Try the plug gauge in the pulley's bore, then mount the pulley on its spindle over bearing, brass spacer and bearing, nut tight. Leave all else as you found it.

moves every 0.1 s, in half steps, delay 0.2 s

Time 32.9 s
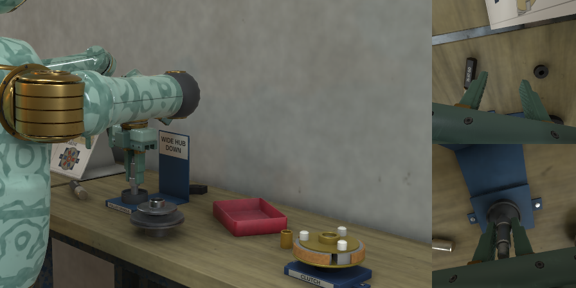C512 R453607649500600500571500430023e482546582 L425597701500600499592501539050e356550681

R500504497
hold
hold
R498498499500500500500
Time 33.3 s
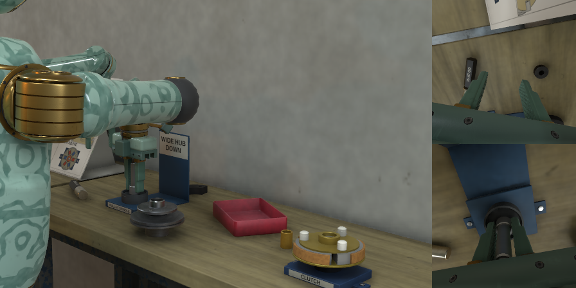C512 R453611649499600500571500430023e481548582 L425597701499600499592501539050e356550681

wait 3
R500498497500500500525
hold
hold
R500498500
R500492500
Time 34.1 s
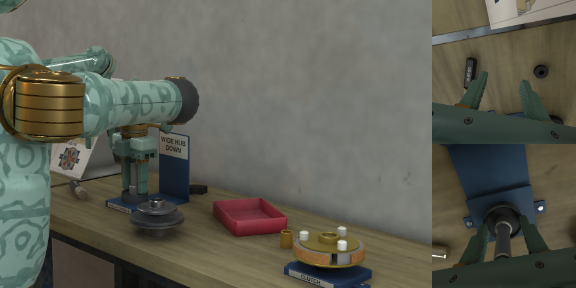C512 R453611649499600500571500430048e482548582 L425597701500600499592501539050e356550681

R500476500500502500500
R498452499
R498424499500504500500
R504406495500506500500
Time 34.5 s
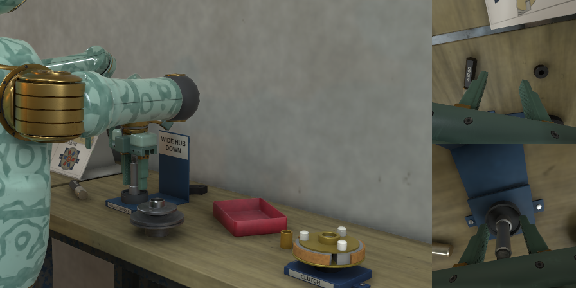C512 R453606649499600500570500429048e482545582 L425597701499600499592501539050e356550681

R511410489500506500500
R524430478499506502500
R540456465497506500500
R558480454498506499500e551492453
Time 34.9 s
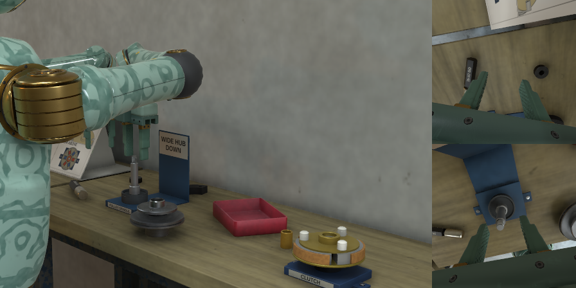C512 R456588646499600500567500426048e485533579 L425597701500600499592501539050e356550681

R571504441500506500500e564508440
R580518435500506500500e565514432
R582522432500506500500e560514428
R582522432500506500500e554514426
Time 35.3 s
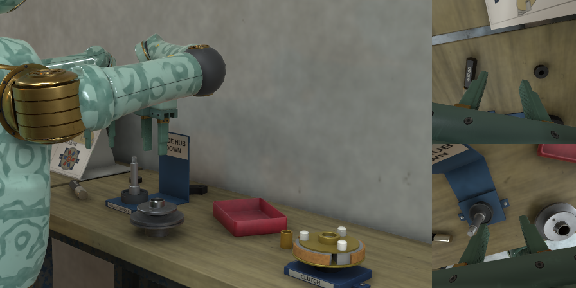C512 R468587637499600500564500423048e494533571 L425597701500600499592501539050e356550681

R582524432497506500500
R581524434497506500500
R581522434500506500500
R582522432500506500500
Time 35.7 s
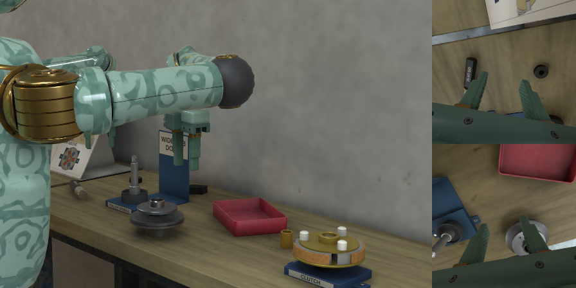C512 R489593621499600500560500420048e508536551 L425597701500600499592501539050e356550681

R582522432498506499500
R582522432498506499500
R582522432500506500500
R582522432500506500500
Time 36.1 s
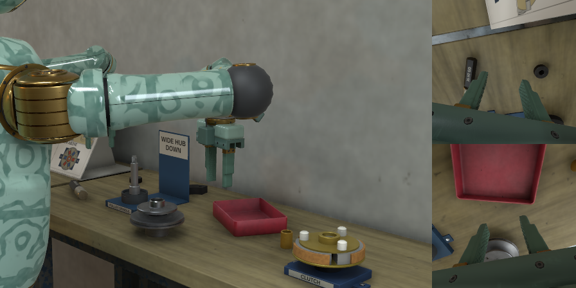C512 R505597608499600500557500418048e513538538 L425597701500600499592501539050e356550681

R582522432498506499500
R580522435498506499500
R579522437498506499500
R568518444501506498500
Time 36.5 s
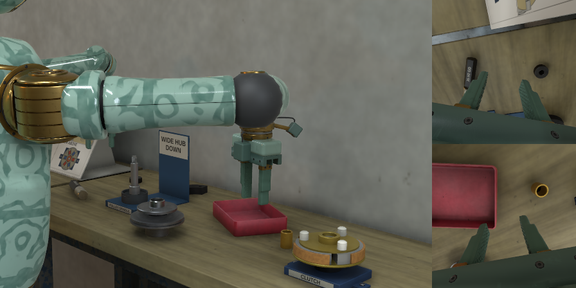C512 R523602594499600500554500416048e515540523 L425597701500600499592501539050e356550681

R548512461
R527506478
R510502490498502499500
R502500497
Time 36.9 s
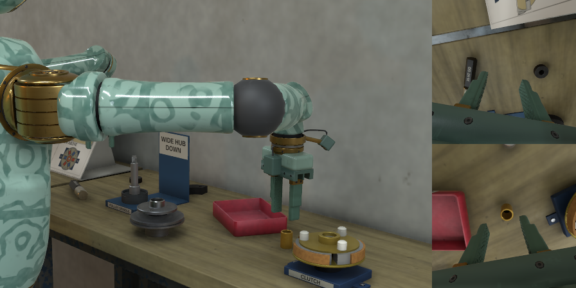C512 R536606584499600500551501414048e515541514 L425597701500600499592501539050e356550681

hold
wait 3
R497498500
hold
hold
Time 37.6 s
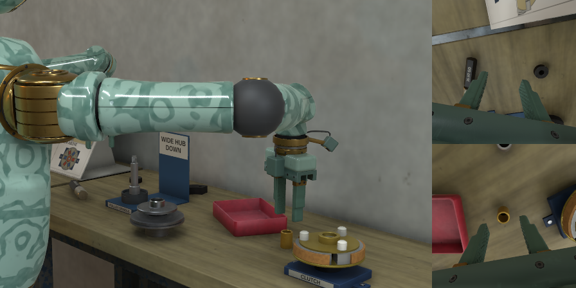C512 R537606583500600500550500413048e515541514 L425597701499600499592501539050e356550681

R497508500
R497518500
R498532499
R500540500
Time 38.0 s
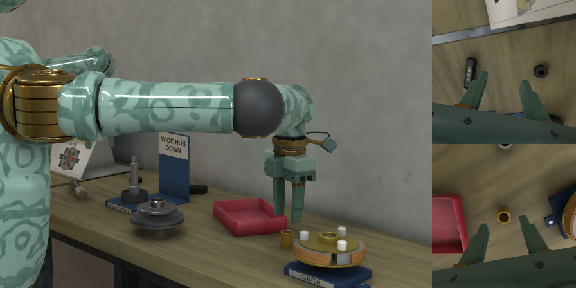C512 R536608583499600500550500414048e515542514 L425597701500600499592501539050e356550681

R500542500
R500534500
R498524499
R498512499
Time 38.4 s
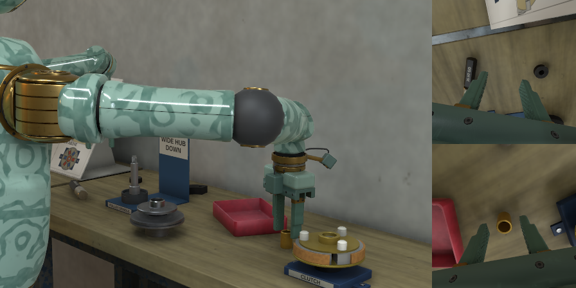C512 R536616583499600499550500413048e515545515 L425597701499600499592501539050e356550681

R498506499
hold
hold
hold
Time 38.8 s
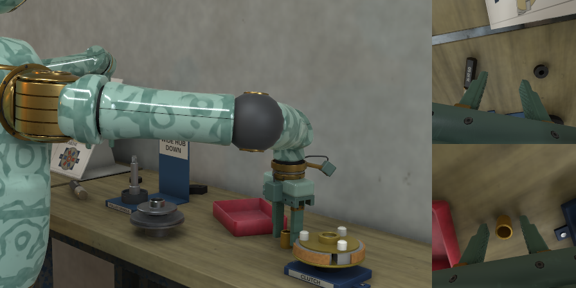C512 R536619583499600500550500413048e515547515 L425597701500600499592501539050e356550681

R500498500500500500469
hold
hold
hold
hold
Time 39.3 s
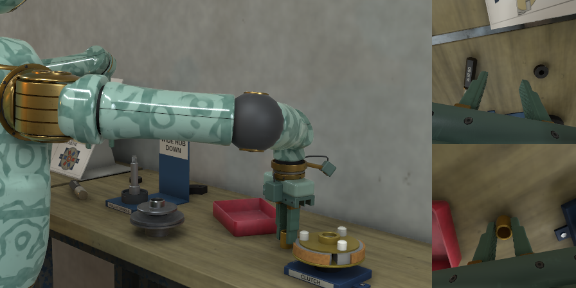C512 R536618583499600500550500413023e515547516 L425597701499600499592501539050e356550681

R498498499500500500492
R498490499
R497476500
R488458509e500490497
R474444518
R456444534
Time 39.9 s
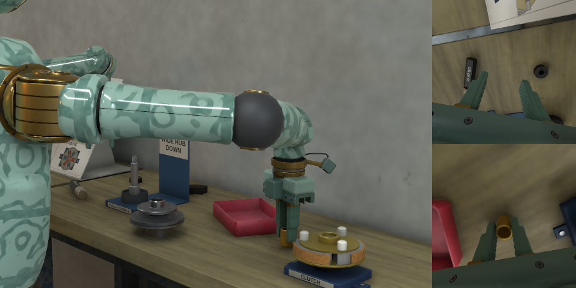C512 R536615584499600500550500413023e515546515 L425597701499600499592501539050e356550681

R437454550
R426464560
R421470563
R420472562
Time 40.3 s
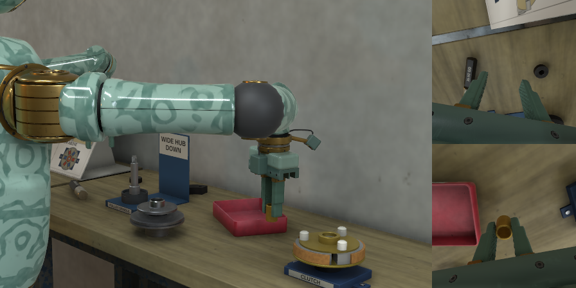C512 R525605592500600499550500413023e515542522 L425597701499600499592501539050e356550681

R420472562
R420472562
R418470563
R418470563
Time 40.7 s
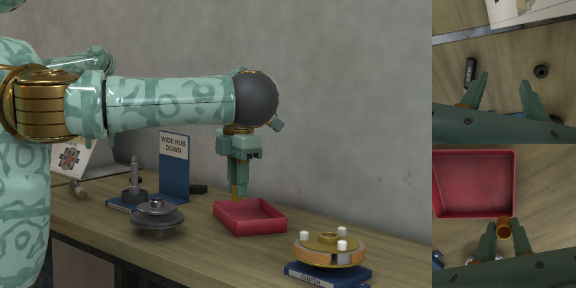C512 R508599606500600499550499413023e513539535 L425597701499600499592501539050e356550681

R421472563
R421472563
R420470562
R420470562
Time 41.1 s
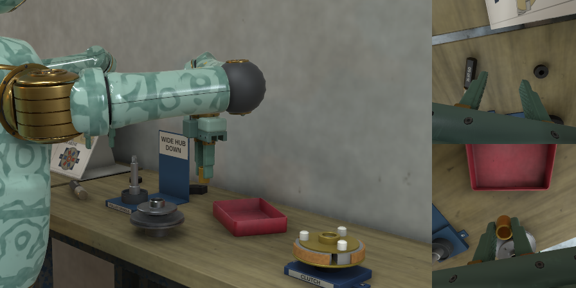C512 R492593618500600499550499414023e510537547 L425597701499600499592501539050e356550681

R420472562e454492570
R420472562e447496573
R421472563e440486568
R421472563e433486567
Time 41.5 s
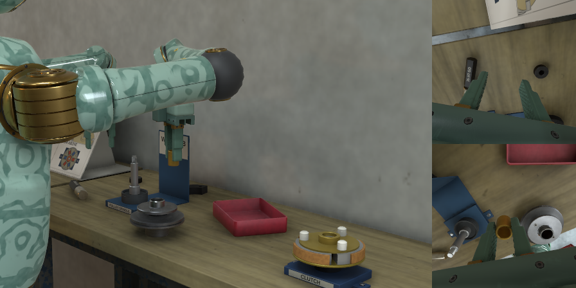C512 R475587631500600499550499414023e500533564 L425597701499600499592501539050e356550681

R422474561e428490564
R438490548e441498548
R464514528e466510527
R486522512e488512509
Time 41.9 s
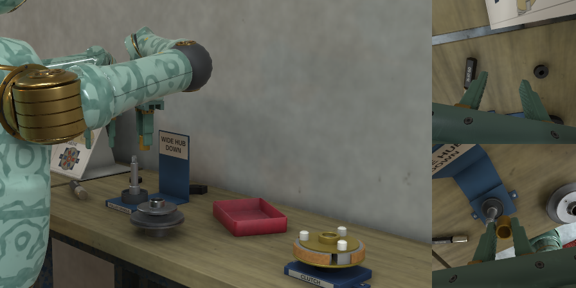C512 R456581646500600498550499414023e482531581 L425597701499600499592501539050e356550681

R498512503
R498502499
hold
hold
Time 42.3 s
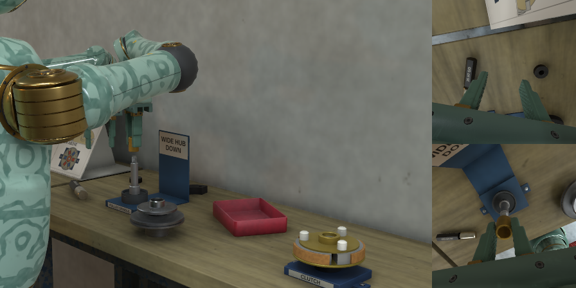C512 R453585649500600499550499413023e481532582 L425597701499600499592501539050e356550681

hold
hold
R501498498
R502498497
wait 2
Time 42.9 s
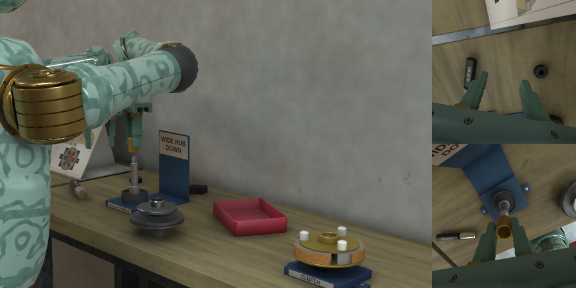C512 R453585649500600499550499414023e481533582 L425597701500600499592501539050e356550681

hold
R500506500
R500514500
R500520500
R498526499
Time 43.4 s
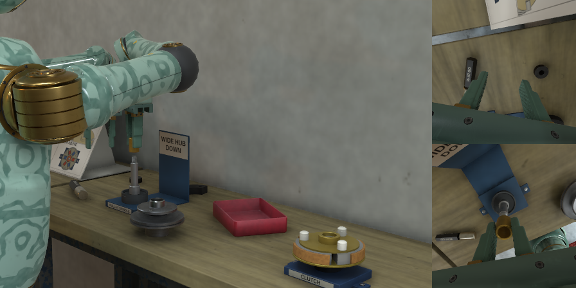C512 R453585649500600499550499414023e481533582 L425597701500600499592501539050e356550681

R500532497
R500536497
R498542499
R498550499
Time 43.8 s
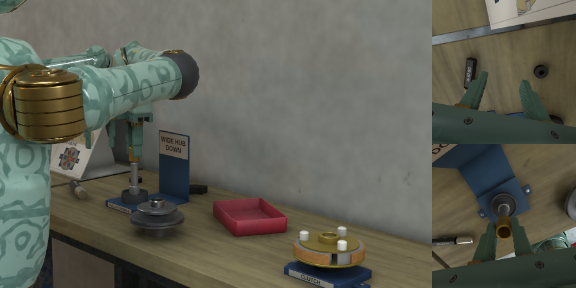C512 R453592649500600499550500414023e482538582 L425597701500600499592501539050e356550681

R500546500
R501540498
R500524497
R498512499
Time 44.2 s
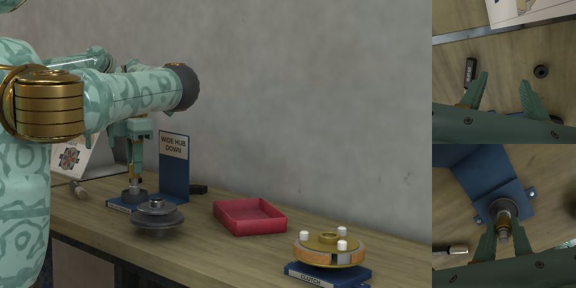C512 R453602649500600499550499414023e482544582 L425597701500600499592501539050e356550681

hold
hold
hold
hold
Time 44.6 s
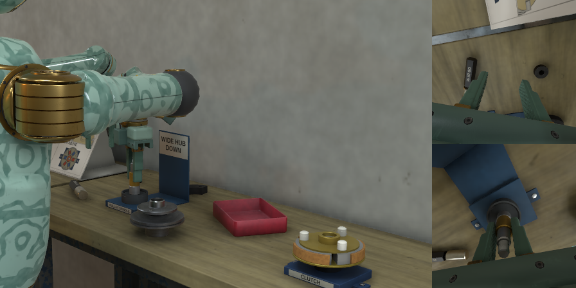C512 R453605649500600499550500413023e482545582 L425597701500600499592501539050e356550681

R501500498500500500525
hold
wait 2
R498488499
R498470499500502500500
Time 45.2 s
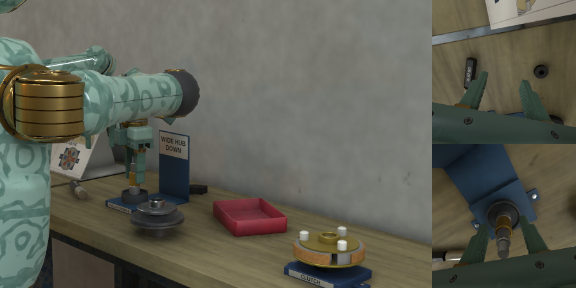C512 R453605649500600499550499413048e482545582 L425597701499600499592501539050e356550681

R501444498500506500500
R501418498500508500500e502456494
R510412493500510500500e506454492
R527426485500510500500
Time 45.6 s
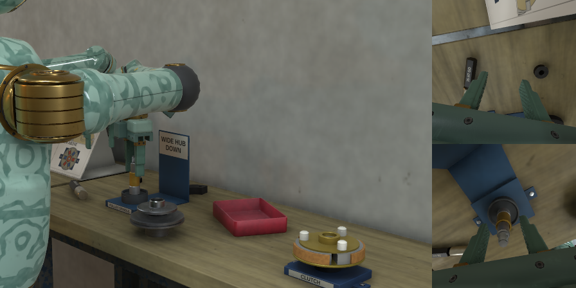C512 R453597649500600499548499412048e482538582 L425597701499600499592501539050e356550681

R548454474500512500500
R568482464500512500500
R583504455500510500500
R592516449500510500500
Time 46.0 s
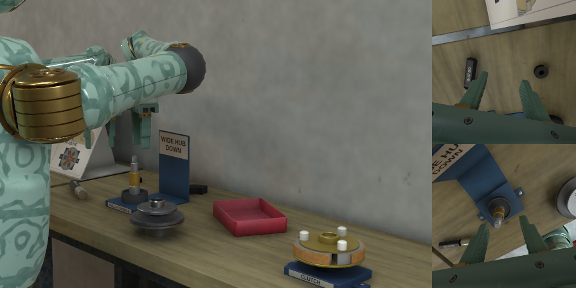C512 R461583645500600500540500408048e489532576 L425597701500600499592501539050e356550681

R596522448498512499500
R597524449498512499500e549520439
R597524449500510500500
R596524448499510502500
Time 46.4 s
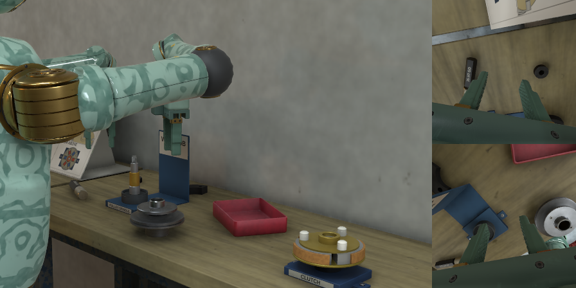C512 R481587634500600500532500405048e501535562 L425597701500600499592501539050e356550681

R595522449500512500500
R595522449498512499500
R596524448498510499500
R597524449500510500500
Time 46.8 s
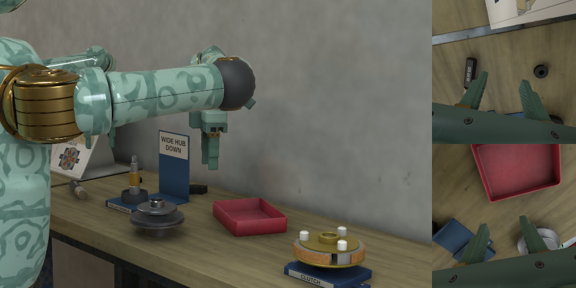C512 R502592624499600500524500403048e509537550 L425597701500600499592501539050e356550681

R597522449500512500500
R595522449501512498500
R595522449500510497500
R596522448498510499500
